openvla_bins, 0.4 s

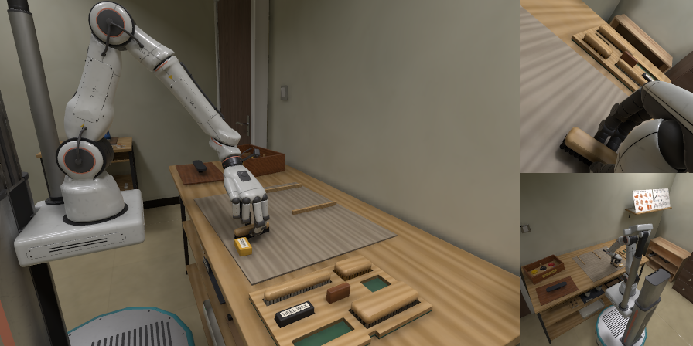R -24 168 827, 0 96 29, 54 25 -81, 23, tips 21 45 176, 34 88 178, 9 89 178, -14 57 88, -30 57 79. Base. Camera 440, 1 -96 -29

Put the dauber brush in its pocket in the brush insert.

128 123 126 128 128 128 15 128 128 128 128 127 128 128 128 128 128 129 124 128 129 124 128 128 128
